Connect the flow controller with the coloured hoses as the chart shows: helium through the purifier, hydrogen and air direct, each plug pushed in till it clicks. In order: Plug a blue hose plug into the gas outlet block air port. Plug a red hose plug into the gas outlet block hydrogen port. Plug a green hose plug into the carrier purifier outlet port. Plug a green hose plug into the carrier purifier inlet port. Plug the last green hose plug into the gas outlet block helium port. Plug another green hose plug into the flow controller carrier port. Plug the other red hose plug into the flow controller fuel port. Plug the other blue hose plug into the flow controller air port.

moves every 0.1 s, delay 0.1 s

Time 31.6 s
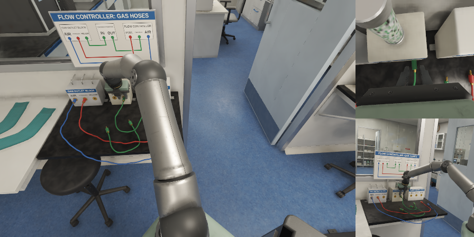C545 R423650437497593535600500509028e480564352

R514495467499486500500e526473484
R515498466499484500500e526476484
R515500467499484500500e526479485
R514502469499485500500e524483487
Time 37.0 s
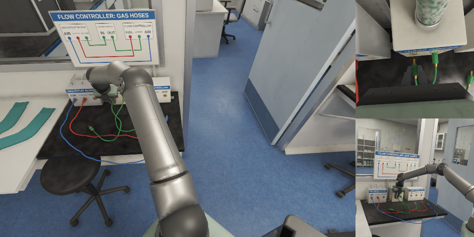C545 R408656435498593536600499507013e469571353

R499500510
R499500511
R500500512
R499500514
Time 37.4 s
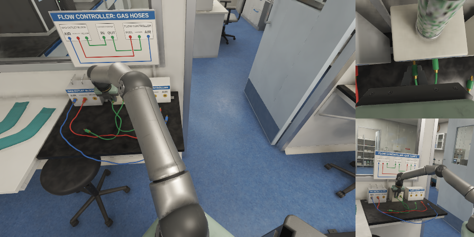C545 R408655439498594535600499507013e468575355

R499500514
hold
hold
R499500510
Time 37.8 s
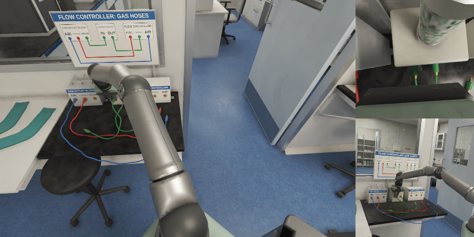C545 R408655441499594533600499506013e466578356

R500500507
R500500504
R500500502
hold
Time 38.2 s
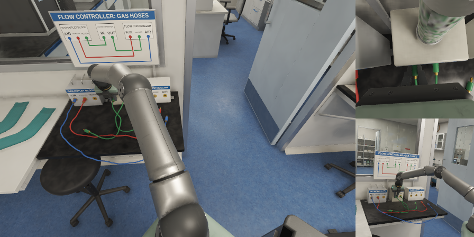C545 R408655440498594535600499506013e467577355

hold
R500500497
R501500491
R501500486
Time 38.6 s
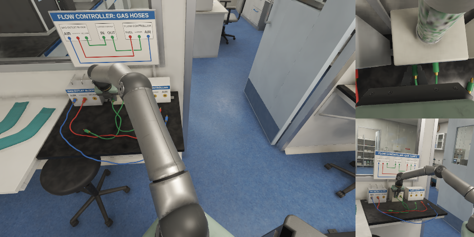C545 R408656440498593536600500507013e468575354

R501500485
R501500487
R501499488
R501500493
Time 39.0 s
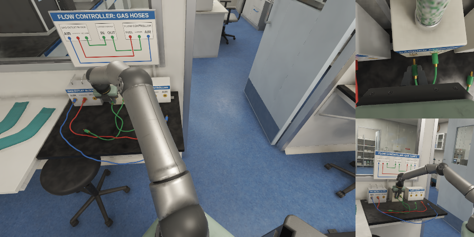C545 R408656434498593536600499507013e469570352

hold
hold
hold
R499500504
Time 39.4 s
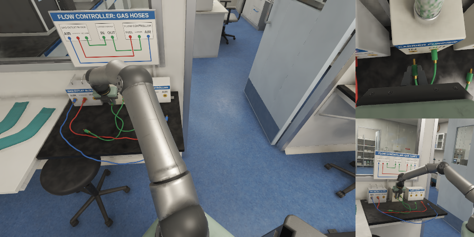C545 R408656432498593536600499507013e469568351

R499500508
R499500509
R499499510
R499500510
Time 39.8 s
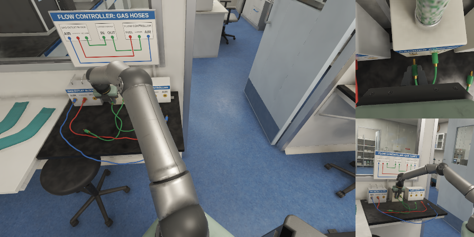C545 R408656435498593536600499507013e469571352

R500500510
R500499511
R499500512
R499500515
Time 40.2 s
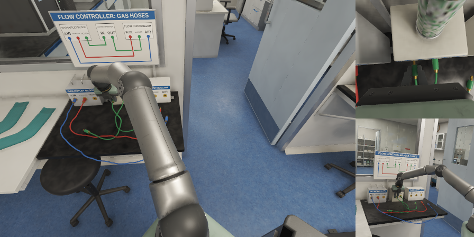C545 R408655439498594535600499507013e467575355

R499500516
R499500516
R499500513
R499499506e505498501
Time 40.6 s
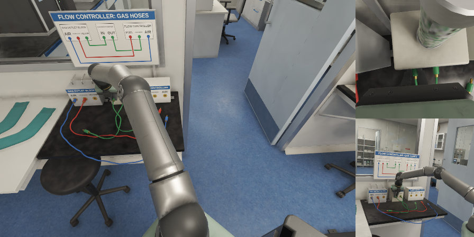C545 R408656442499594533600499506013e466579356

R499499502
R500499499
R500499497
hold
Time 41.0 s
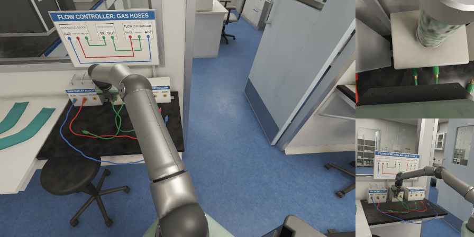C545 R408656441498594535600499507013e468578356

R500499497
R500499497500500500500
hold
hold
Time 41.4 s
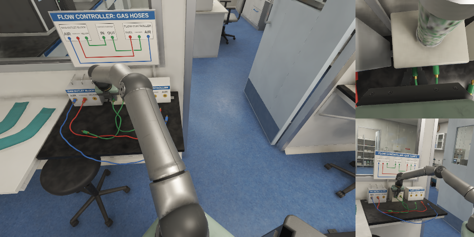C545 R408656441498593537600500507013e468577355

R500499497499500500515
hold
hold
hold
R500499499
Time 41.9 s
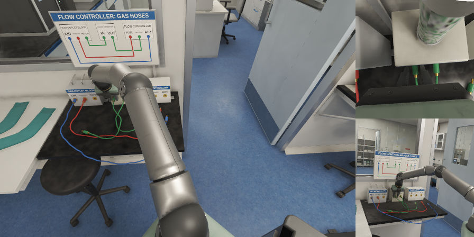C545 R408656440498593536600500507028e468576355

R500490495
R500482491500499500500
R498480485500496500500
R495483480500492500500
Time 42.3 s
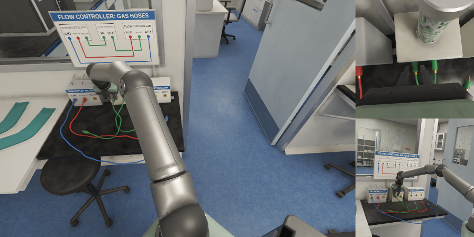C545 R408653439498593536600500507028e469573354

R493489479501488501500
R492495479501485501500
R492499479501484501500
R491499477501483501500
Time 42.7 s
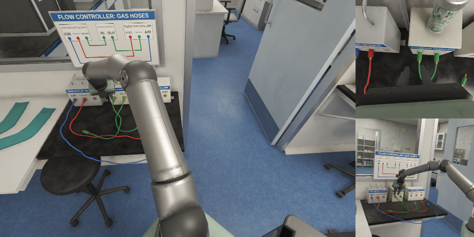C545 R405647429491593536597500525028e473563350

R492499477500483500500
R491499477500483501500
R491500477501483501500e514494499
R492499478501483501500
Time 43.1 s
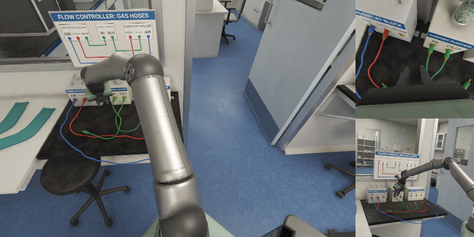C545 R401646419480592533587501549028e479558348

R492500480501484501500
R492501482500484501500
R493502482500483501500
R494503482501483501500
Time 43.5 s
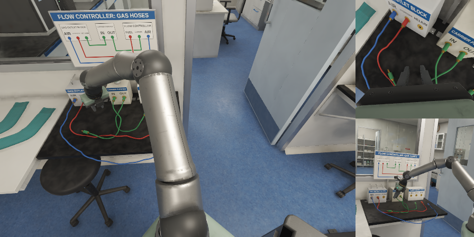C545 R397646410471591529572501570028e484556348

R490505474501483501500
R486508466500484501500
R485511464501484501500
R487512467501484500500e502504504
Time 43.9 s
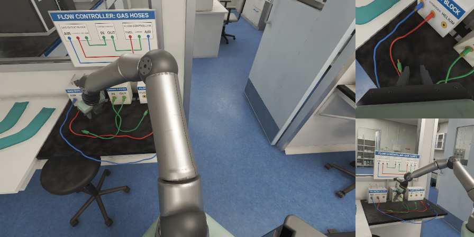C545 R393648398463591521552501586028e487556348

R490510475500488500500
R494508485500492501500
R497504492
R500501498500499500500
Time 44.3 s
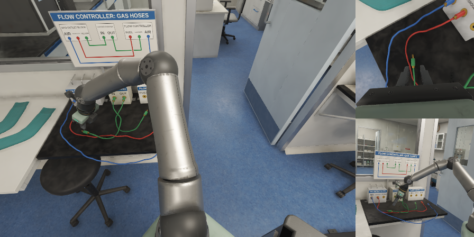C545 R388653387459590515534500594028e487558350

hold
hold
R497511502500502501496
R493522503500505502500
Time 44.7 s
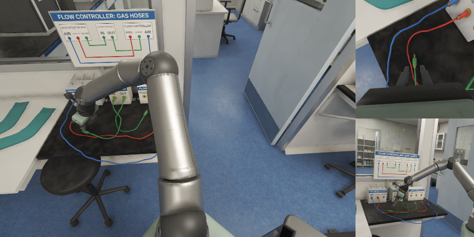C545 R388653387459590515533500594028e487558350

R489527504500504501500
R489525504
R493518506
R498509508
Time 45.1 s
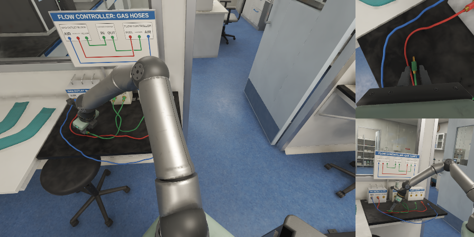C545 R384664388458589516538501593024e480563352

R500505506
R500504504
R500502502
hold
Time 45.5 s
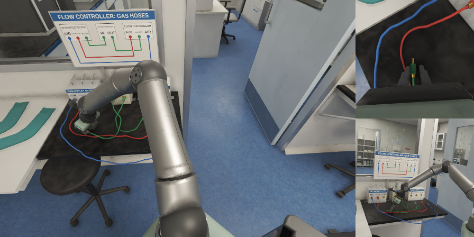C545 R384666391458589517538500593025e479566353

R501502501
R501502501500501500475
hold
hold
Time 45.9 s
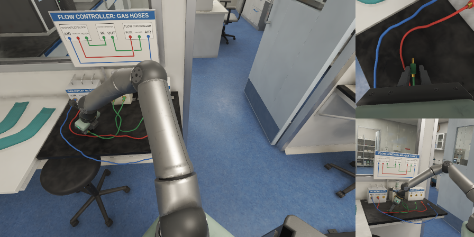C545 R384667391458589517538501592014e480566354

hold
hold
hold
R500489502
R500479504500501500500
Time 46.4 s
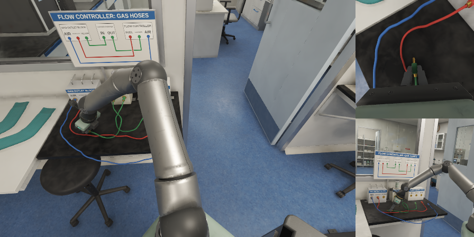C545 R384666391458589517538501592013e479566353

R499479508500506500500e503493496
R498487512500511501500e495493494
R498493513500514501500e488491490
R499496513501516501500e485491488
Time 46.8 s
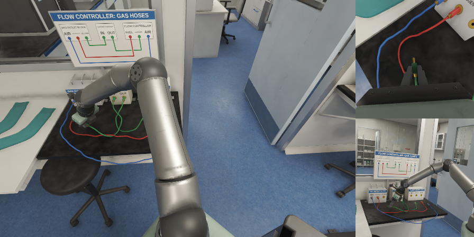C545 R384659395460589522549501587013e480563351

R499498514501517501500e483493489
R498497516500517502500
R498497517500517502500
R499498517500517501500
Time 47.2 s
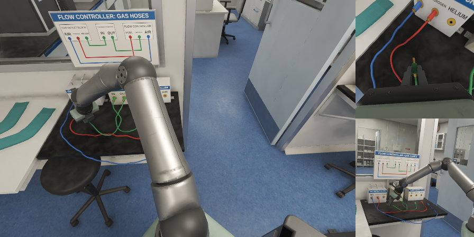C545 R383658401464588531567502574013e473560347

R498498517501517501500
R498498517501517501500
R498499517500517501500
R499499517500518501500
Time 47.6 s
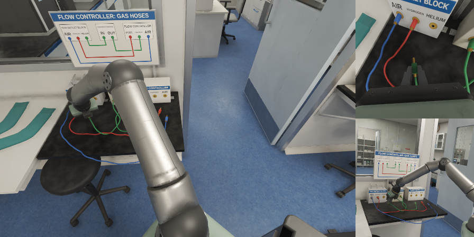C545 R382657409471587540584503554013e465560344

R499498517500517501500
R498497517501517501500
R499499516501517501500
R498499514500516502500
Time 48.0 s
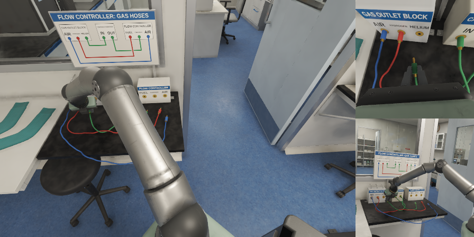C545 R381656417483587547596505526013e457564342

R499499515500514502500
R499499516500511501500
R498499518501506500500
R499500520
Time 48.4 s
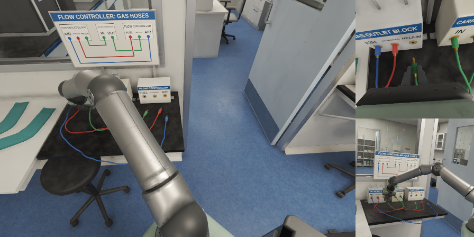C545 R381656424490587549600507507013e452570342

R500500513500500500500
R500499505
hold
hold
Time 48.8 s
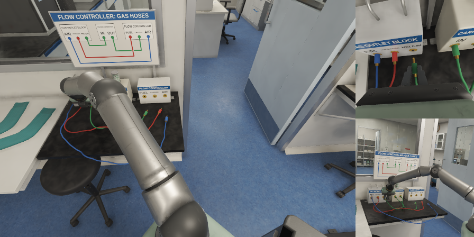C545 R381656429491586549600507507013e451575345

R500499505
R499499511500501500500
R499500512
R499500510
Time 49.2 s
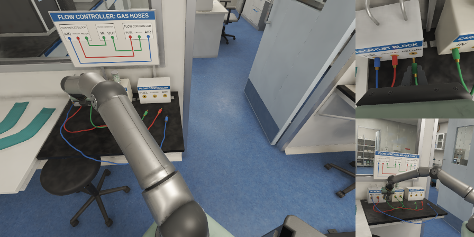C545 R380656432491587549600507506013e451577345

R499499510
R499501510
R499500511
R499500513
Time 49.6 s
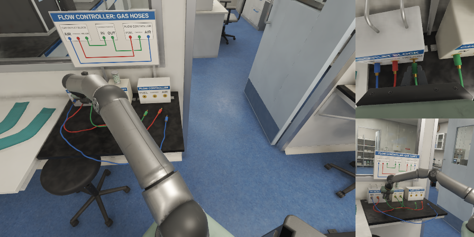C545 R380655436491587549600507506013e450582348

R499501515
R499501517
hold
hold
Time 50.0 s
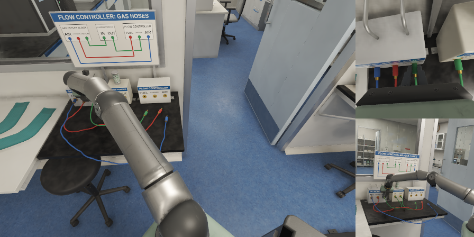C545 R380655439492588547600506506013e448588350

R499501508
R500501504
R500501501
R501501500
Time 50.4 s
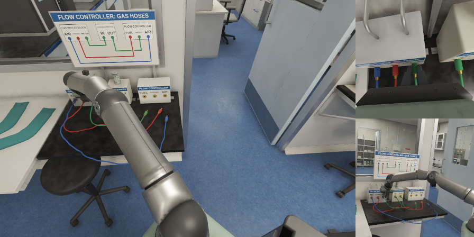C545 R380655439491587548600507506013e449587349

R501501499
hold
hold
R501500499499500499515
hold
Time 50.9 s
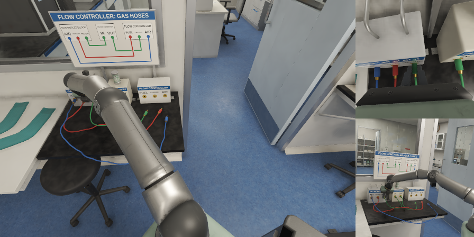C545 R380655438491586550600507506013e449585348

R500500499500501500500
R500500500
R500499499
R502490494
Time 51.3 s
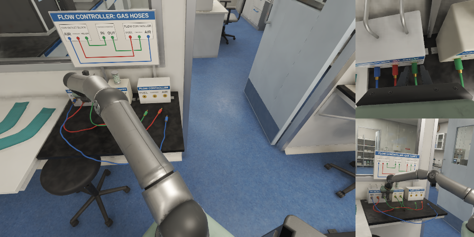C545 R380655438491587549600507506028e449585348

R505482489e510477496
R520480486499503500500e518466495
R536484485497506499500e525460494
R547489486496507499500e528461493
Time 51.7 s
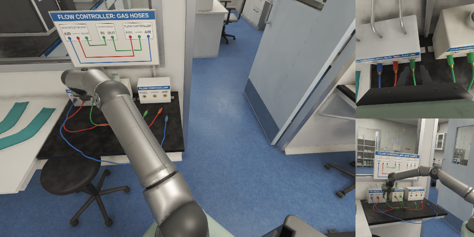C545 R384649434492587549600507504028e454575346

R551496488495508499500e528467494
R552499490495509499500e527473494
R553499490495509498500e526476493
R554500489495510498500e524479493
